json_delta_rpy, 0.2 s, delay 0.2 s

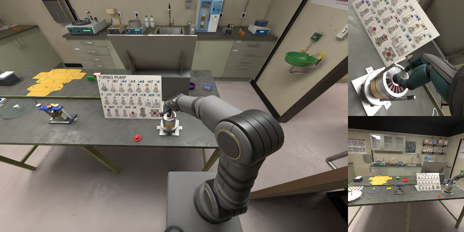R 483 191 165, 5 1 -100, 94 34 5, 12, tips 13 23 104, 12 56 105, 6 38 53. Base. Head 0 50. Camera 17 160 688, 64 0 -77, 0 -100 0

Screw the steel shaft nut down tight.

{"arm": {"grip": 0.00, "thumb": {"thumb_x": -0.6, "thumb_y": -1.7, "thumb_z": 0.5}, "index": {"index_x": -0.5, "index_y": 2.5, "index_z": 0.5}}}
